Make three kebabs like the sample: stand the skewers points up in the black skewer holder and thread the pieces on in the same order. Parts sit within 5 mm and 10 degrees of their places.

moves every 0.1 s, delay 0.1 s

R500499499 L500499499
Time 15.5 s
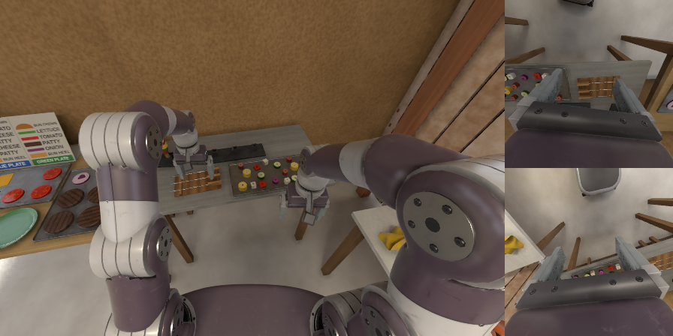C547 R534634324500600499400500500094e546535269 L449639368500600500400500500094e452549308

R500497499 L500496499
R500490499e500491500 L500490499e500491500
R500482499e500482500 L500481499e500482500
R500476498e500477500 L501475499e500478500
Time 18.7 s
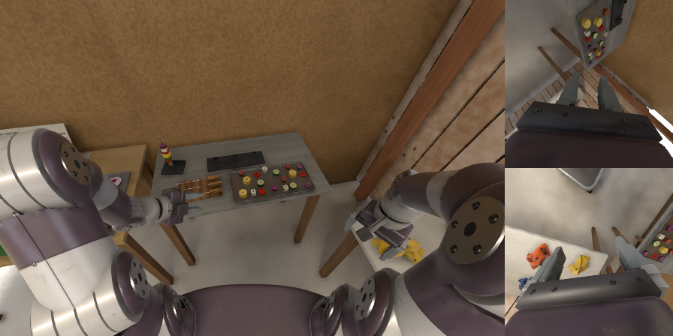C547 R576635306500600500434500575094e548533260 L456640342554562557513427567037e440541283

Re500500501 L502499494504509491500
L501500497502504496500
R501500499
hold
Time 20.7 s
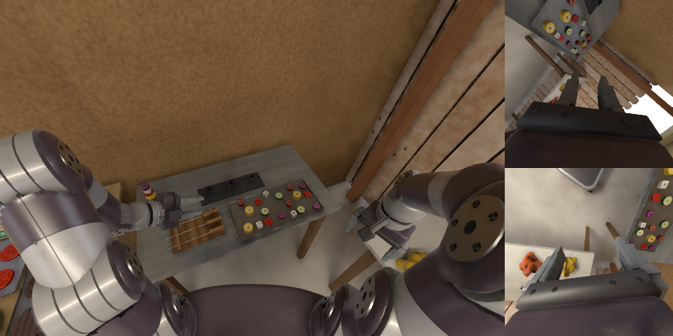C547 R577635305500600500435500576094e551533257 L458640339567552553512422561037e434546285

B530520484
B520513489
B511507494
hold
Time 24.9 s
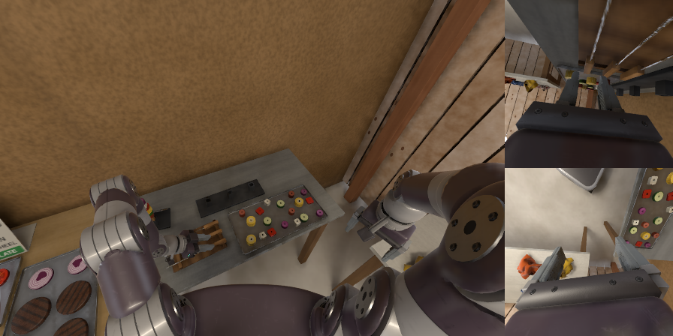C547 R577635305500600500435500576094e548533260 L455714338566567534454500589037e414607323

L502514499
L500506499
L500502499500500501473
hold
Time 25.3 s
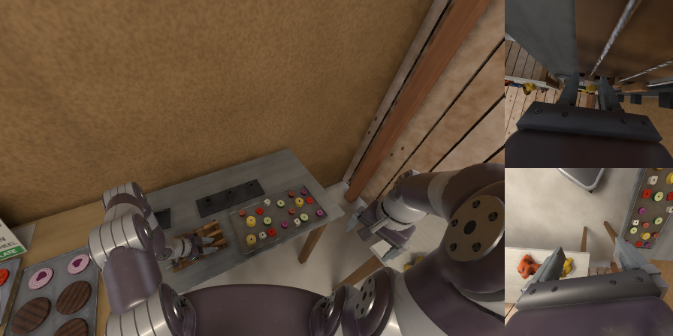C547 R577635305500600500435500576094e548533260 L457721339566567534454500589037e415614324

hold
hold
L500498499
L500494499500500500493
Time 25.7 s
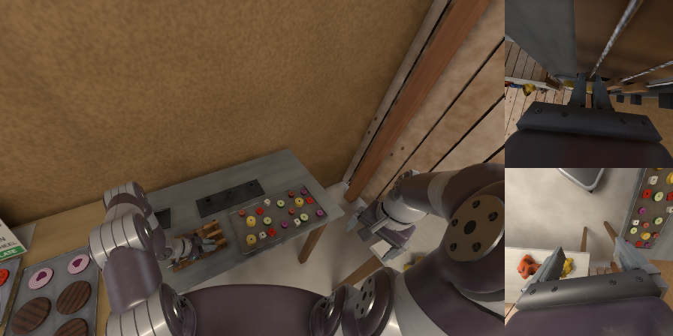C547 R577635305500600500435500576094e548533260 L457721339566567534454500589015e416614324

L500487499
L502478501501501501500
L504471504503504503500
L509470510505509506500
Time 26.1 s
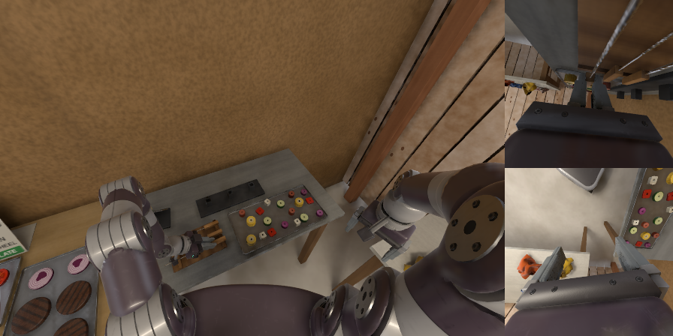C547 R577635305500600500435500576094e549533260 L458714339565568534455498589015e416608324

L515473516507514509500
L520481521509518513500
L523487525511520515500
L523489528512520517500
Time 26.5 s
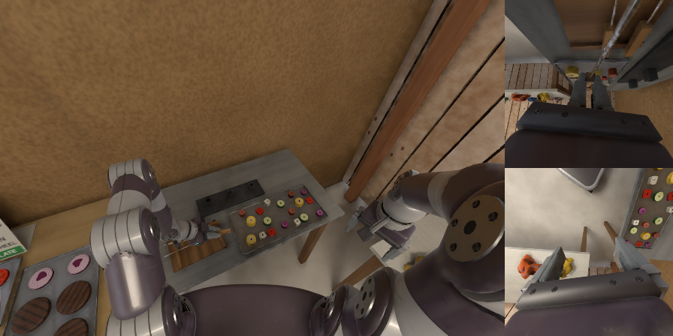C547 R577635305500600500435500576094e548533260 L464704347560575528477483596015e428594327

L523490528513520517500
L523489529513520517500
L522489529513519518500
L522490528512518519500
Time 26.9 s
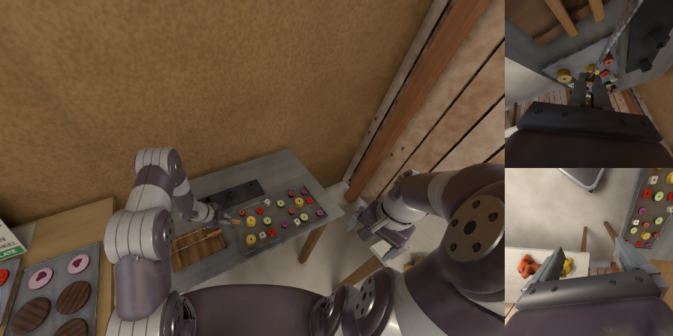C547 R577635305500600500435500576094e548533259 L474700360548584526513464592015e445586329

L522491529512518519500
L522492529511518520500
L521494530511517521500
L521496530511516522500
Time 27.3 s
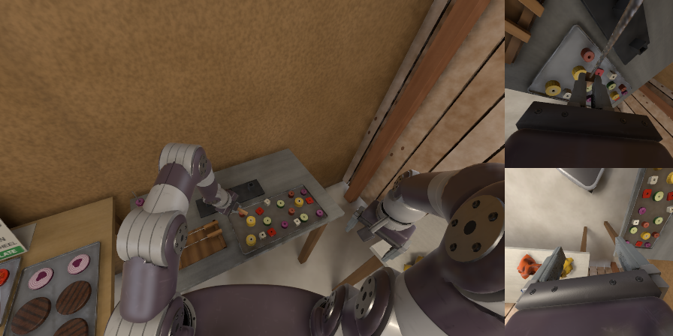C547 R577635305500600500435500576094e548533259 L484697373529591530549459577015e461582328

L521496530511515522500
L520496531512514523500
L520496532512513524500
L520496533513511525500
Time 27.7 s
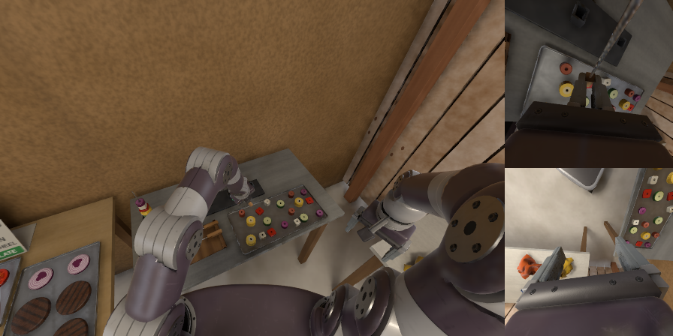C547 R577635305500600500435500576094e548533259 L492696386505591541576470557015e475585327

L520496533513509524500
L518496530512507523500
L515496525510505520500
L510496517508502515500
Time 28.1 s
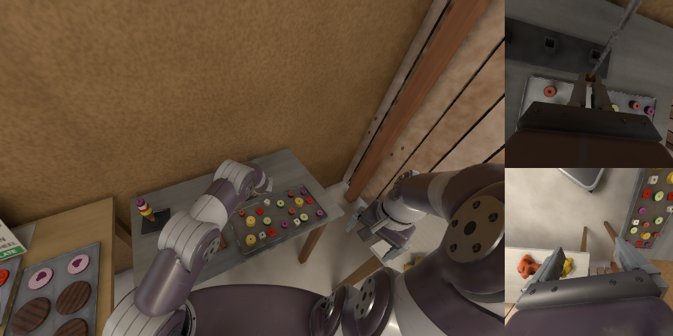C547 R577635305500600500435500576094e548533259 L502694401479579557590493543015e491598326

L505498510505500510500
L501499504
hold
hold
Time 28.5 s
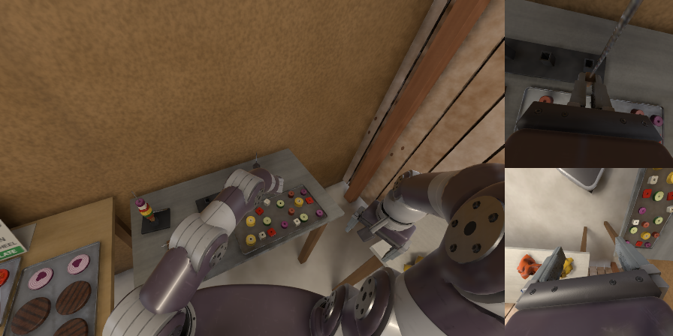C547 R577635305500600500435500576094e548533259 L503694404472574561591500542015e494603325

L499500499500500500500
hold
L499499499
hold
hold
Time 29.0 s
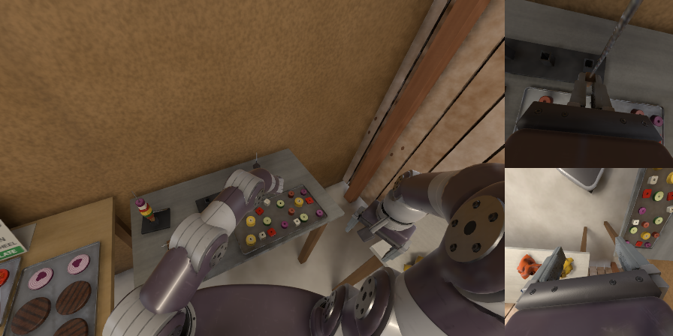C547 R577635305500600500435500576094e548533259 L503694404472574561591500542015e494603325

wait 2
L498499498
hold
L498499499
hold
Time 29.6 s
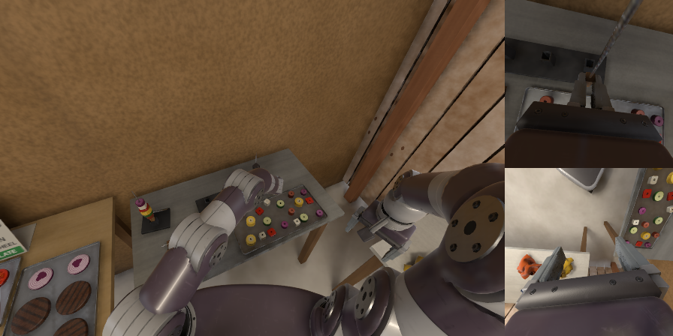C547 R577635305500600500435500576094e548533259 L503694403472574561591500542015e494603325

hold
L496500507
L492501517
L487502527
L485503532
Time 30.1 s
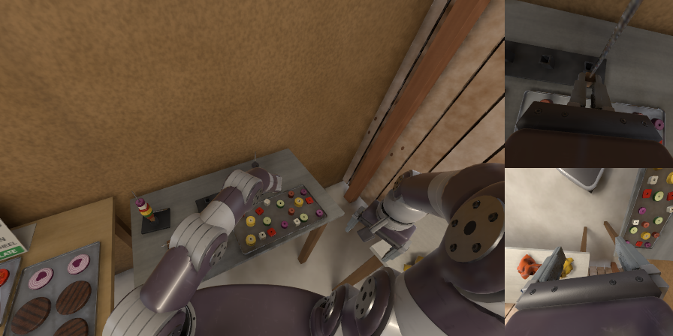C547 R577635305500600500435500576094e548533260 L501694407471575560591500543015e493606327

L488506525
L494508514501501500500
L498509505
L499511500
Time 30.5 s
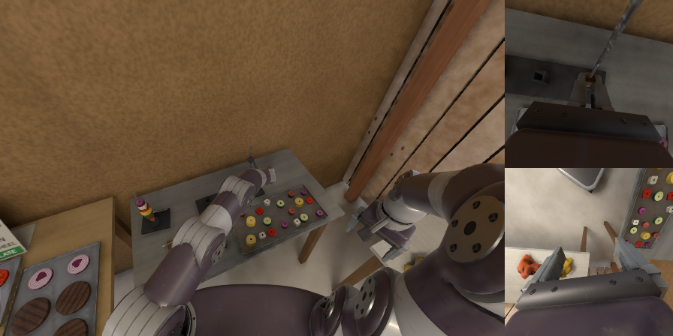C547 R577635305500600500435500576094e548533259 L497697417472575560591500542015e489616330

L499514499
L499516500
L499519499
L499519499
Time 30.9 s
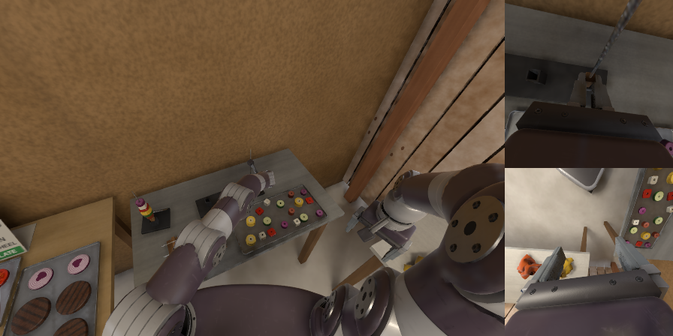C547 R577635305500600500435500576094e548533259 L497703418472574561591500542015e488624330

L499513499
L499507499
hold
hold
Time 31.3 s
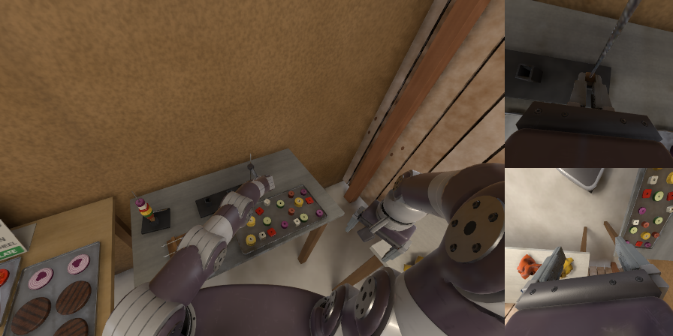C547 R577635305500600500435500576094e548533259 L497709418472574561591500542015e488632329

hold
L499499500500500500500
hold
hold
hold
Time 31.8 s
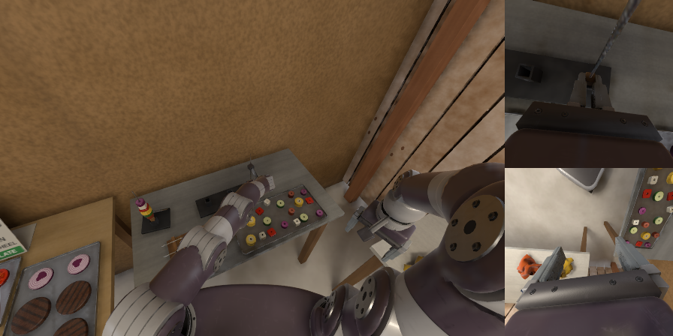C547 R577635305500600500435500576094e548533260 L497709418471574561591500542015e488632329

L499499499
hold
hold
hold
L499499499500500500521
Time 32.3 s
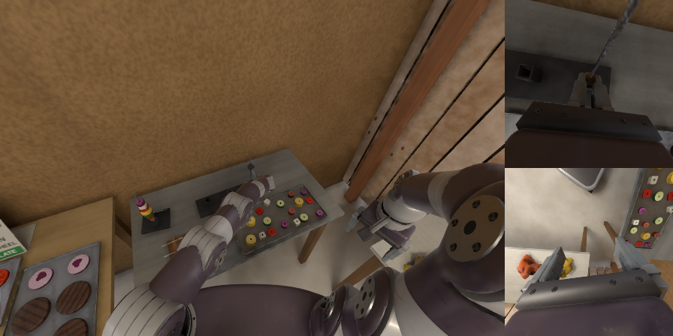C547 R577635305500600500435500576094e548533259 L497709418472574561591500542015e488632329

hold
hold
L500497497
L502495493
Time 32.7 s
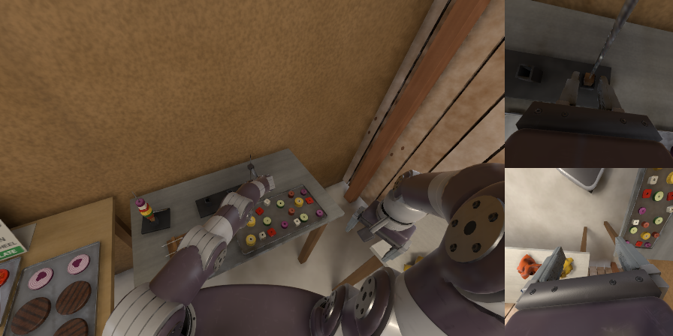C547 R577635305500600500435500576094e548533259 L497709418471574561591500542036e488632329

L504489485498501501500
L506482476494502502500
L502480471492502502500
L495483468493501500500
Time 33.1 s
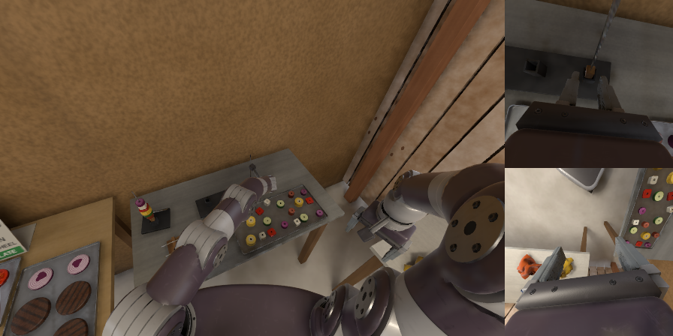C547 R577635305500600500435500576094e548533259 L499705412472576559591503540036e490620329

L486490467495498492500
L479497468496493482500
L474503468494488475500
L473505468492485473500
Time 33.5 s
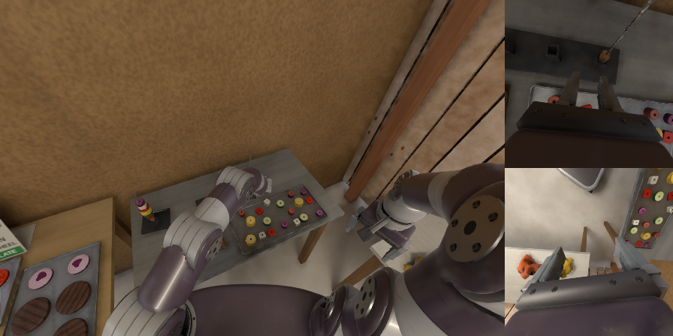C547 R576635305500600500435500576094e548533259 L495701400480583553590495543036e487601328

L472505468490483474500
L472505468490483475500
L473505468490482476500
L472505468490480477500
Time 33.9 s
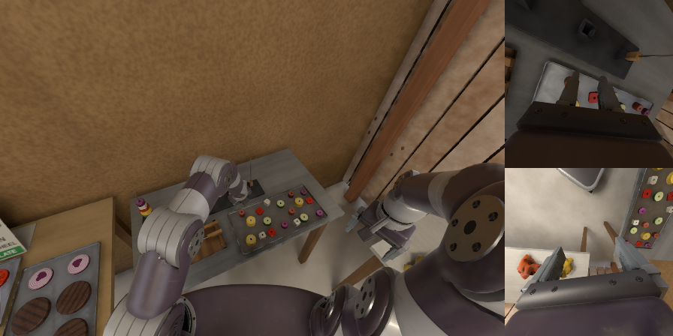C547 R577635305500600500435500576094e548533259 L484704387503592540571470564036e473592328

L472504469490479478500
L472504470491478479500
L473504470491478480500
L473503470490478480500
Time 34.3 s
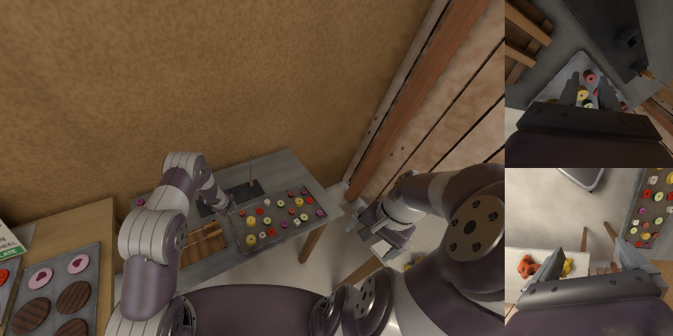C547 R577635305500600500435500576094e548533259 L473706374522592532537462585036e458589329

L473503471489478481500
L472503472489478481500
L473503472489478481500
L473503471488478481500
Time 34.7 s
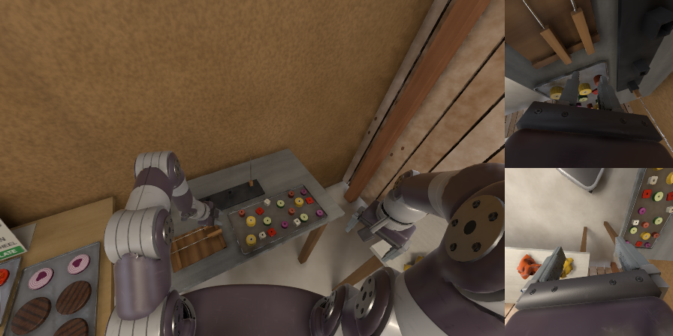C547 R577635305500600500435500576094e548533259 L461707362539588528496471596036e441590330

L475502474488479483500
L478502477489482485500
L483501482492487488500
L489501488495491492500
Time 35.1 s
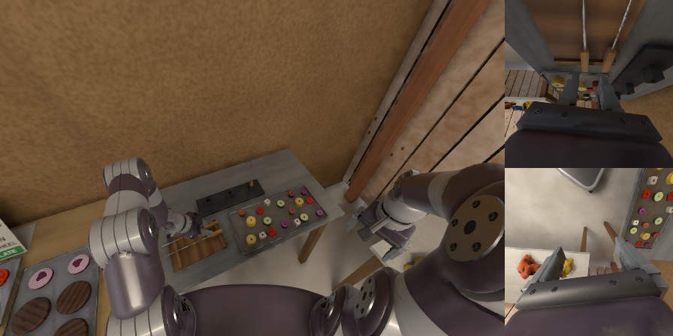C547 R577635305500600500435500576094e549533260 L451708351552580528462492592036e424594327

L495500494497495496500
hold
L500499499
hold
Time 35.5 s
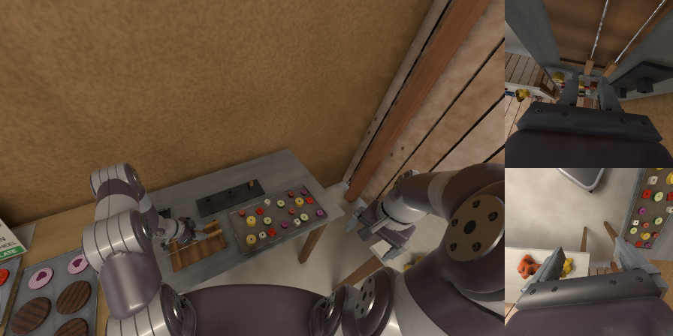C547 R577635305500600500435500576094e549533260 L447709348556577529454501589036e418596325

L500499499
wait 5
L501500500
hold
L501499499
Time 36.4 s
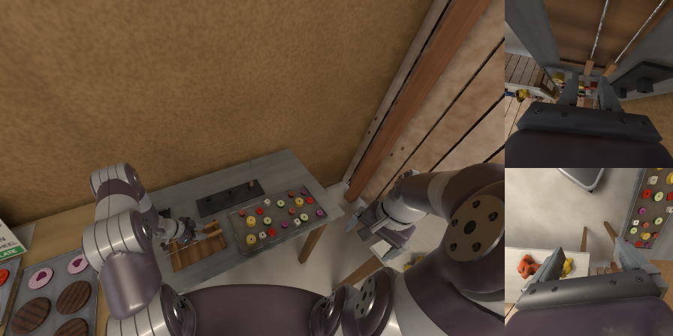C547 R577635305500600500435500576094e548533260 L447709348556578529454500589036e418596325

hold
hold
L504506501
L507514503
L509521504
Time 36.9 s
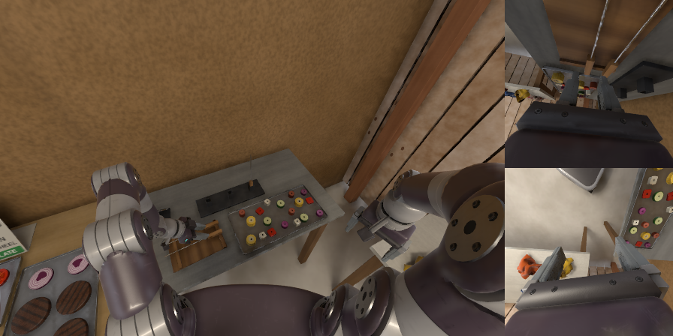C547 R577635305500600500435500576094e548533260 L448710348556578529454500589036e419597325

L508525503
L505521501
L502513500
L500506499501500501500
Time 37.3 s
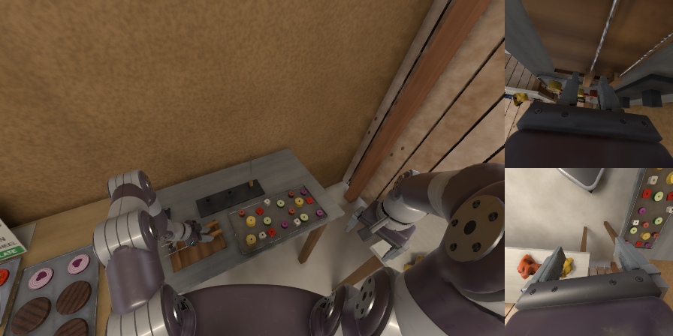C547 R577635305500600500435500576094e548533259 L451720350556577529454501589036e421607328

L500502499501500501474
hold
hold
hold
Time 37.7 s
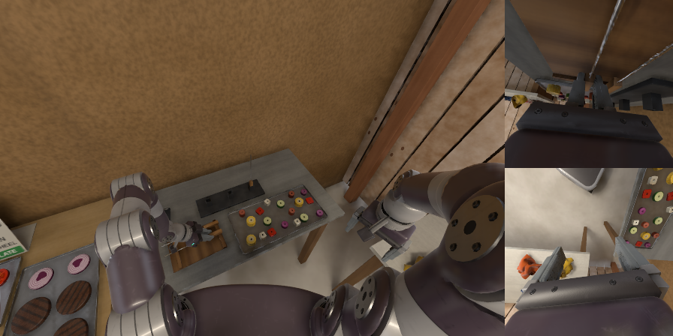C547 R577635305500600500435500576094e548533260 L451722350556578529454499589015e421608328

L500498499
L500494499
L500488499500500500490
L501479500501501501500
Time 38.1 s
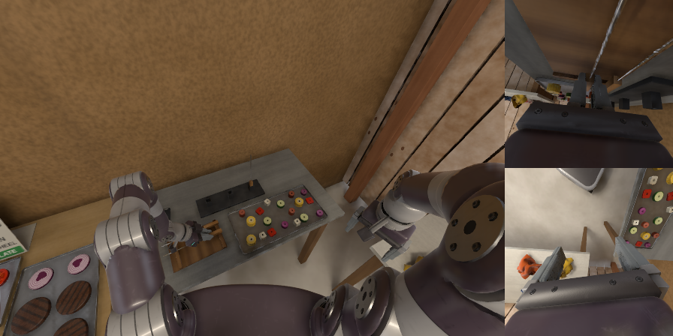C547 R577635305500600500435500576094e548533259 L451720350556578529454499589015e421607328

L502471501501502502500
L505470503502506505500
L508474506503511508500
L510481510503516512500
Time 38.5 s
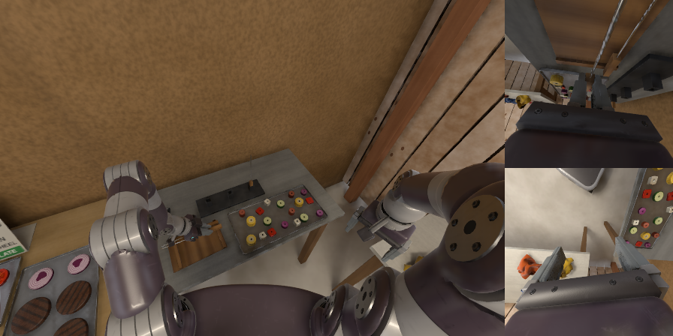C547 R577635305500600500435500576094e549533260 L453709351553580528460495591015e424596327

L511487512503519515500
L512490514504519517500
L511490514505519518500
L511490514506519518500
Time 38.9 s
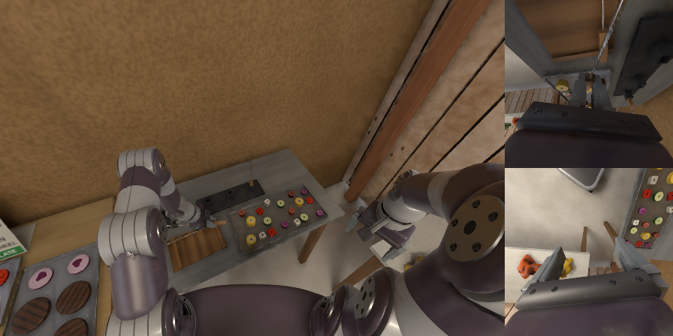C547 R577635305500600500435500576094e548533259 L458703358537591519492482598015e440584329

L511490514506519518500
L511489516507519518500
L511490516508518518500
L511491516508517519500
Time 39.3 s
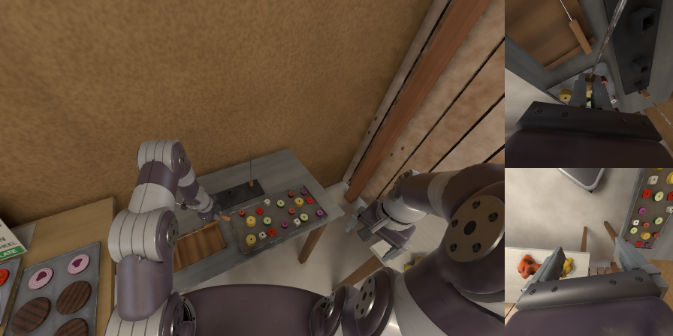C547 R577635305500600500435500576094e548533259 L462700364519596520521476595015e450580329

L511492517508517519500
L511494517509517519500
L511495517509517519500
L511495517509516519500
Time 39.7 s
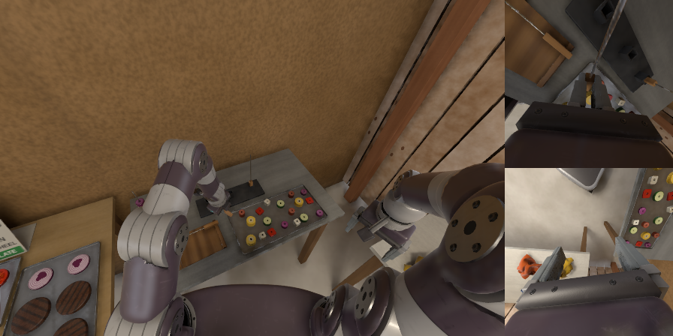C547 R577635305500600500435500576094e548533259 L466697371498596529551476582015e462578327

L511496518509516520500
L511496518510515520500
L511495518511515519500
L511495518513514519500
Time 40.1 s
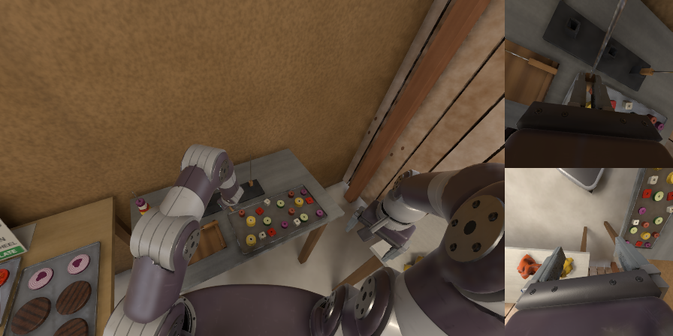C547 R577635305500600500435500576094e548533259 L471695379479587544575485565015e474582326

L512495518513514519500
L511495516513512517500
L509495514512510513500
L506496509509508509500
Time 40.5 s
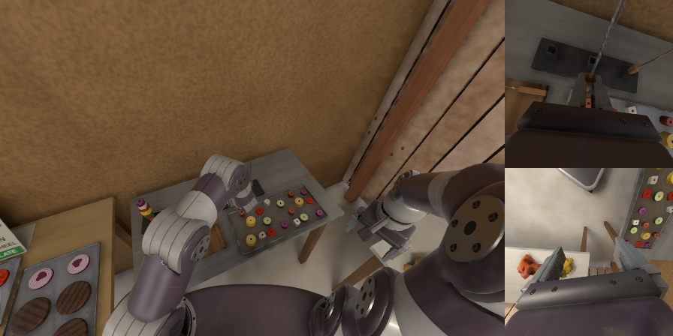C547 R577635305500600500435500576094e548533259 L477693388468568566589497546015e484591325

L504497505506505506500
hold
hold
L499500499
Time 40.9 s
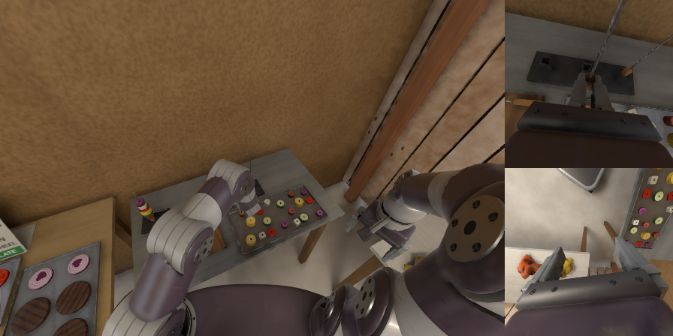C547 R577635305500600500435500576094e548533259 L478693389468563571591500542015e486593324

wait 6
L498499499
hold
hold
hold
L495500507
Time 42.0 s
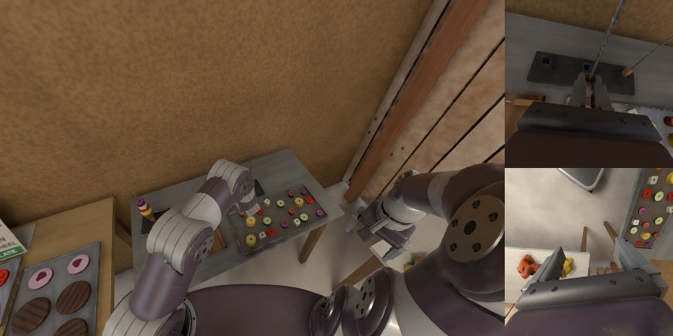C547 R577635305500600500435500576094e548533259 L478693389468563570591500542015e485593324

L490501517
L485503528
L483504535
L485507529
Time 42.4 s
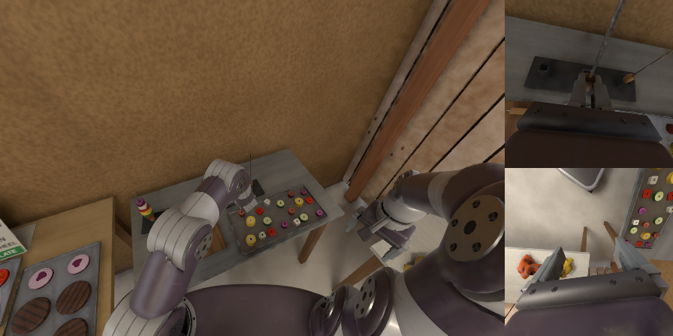C547 R577635305500600500435500576094e548533260 L474694397467563570591500542015e482595328

L490508518
L495509507
L499511501
L500513499
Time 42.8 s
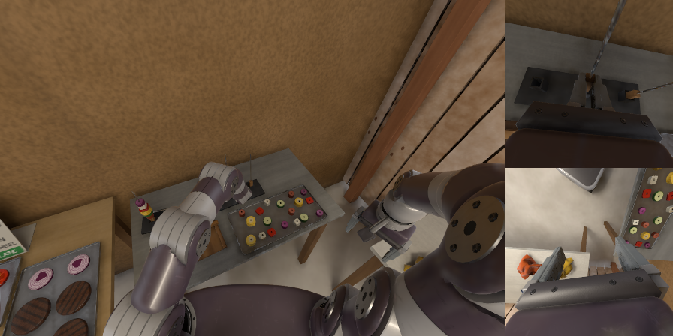C547 R577635305500600500435500576094e548533259 L470698405467563570591500542015e478602331

L499516499
L499519498
L499520498
L499515498
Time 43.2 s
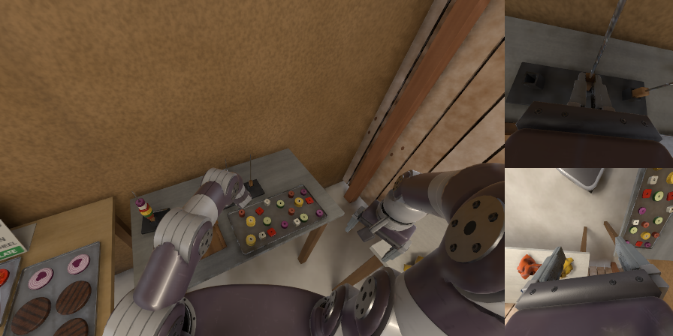C547 R577635305500600500435500576094e548533259 L470705406468563571591500542015e478609332

L499508499
hold
hold
hold
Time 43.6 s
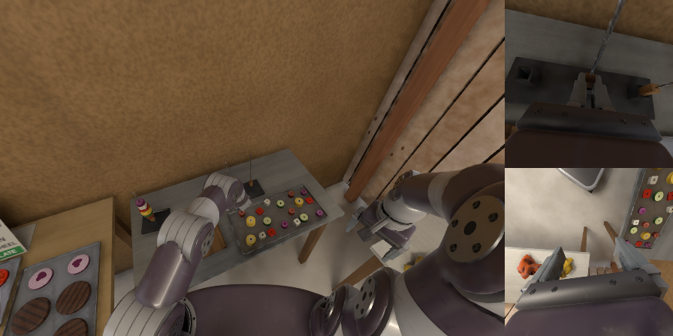C547 R577635305500600500435500576094e548533259 L470709406468563571591500542015e478613332

L499499499500500500521
hold
hold
hold
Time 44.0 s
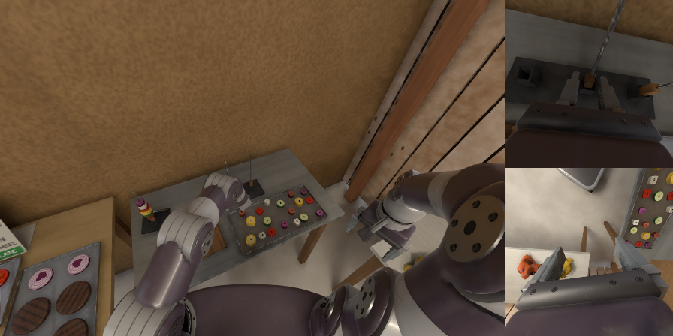C547 R577635305500600500435500576094e548533259 L470709406468563571591500542036e478613332

L500497497
L502493493
L505488487499501501500
L507483480497502502500
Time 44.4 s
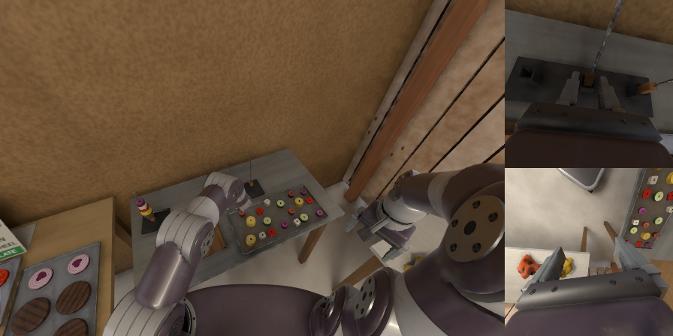C547 R577635305500600500435500576094e548533259 L470708404468563570591500542036e478612331

L506481475494501500500
L502484473492499496500
L496490475491495490500
L489499478489491484500
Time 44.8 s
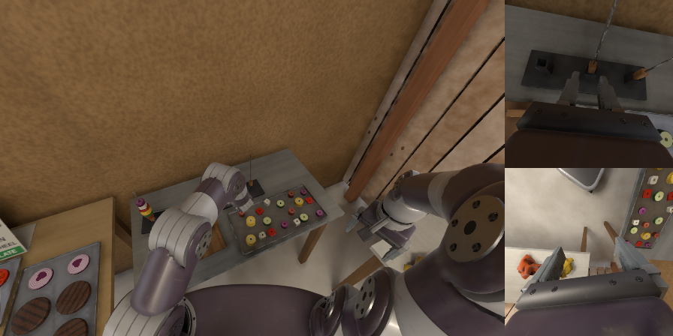C547 R577635305500600500435500576094e548533260 L472701394470570565591501541036e480600329

L485504481488487480500
L484506481488484479500
L484505481489483479500
L485504481489483479500
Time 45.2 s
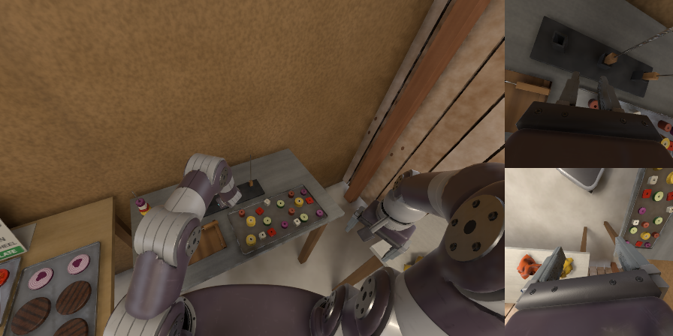C547 R577635305500600500435500576094e548533259 L467703386482586547579484559036e472591329

L485505481489483479500
L485504482490483479500
L485504482491482479500
L485504482491482479500
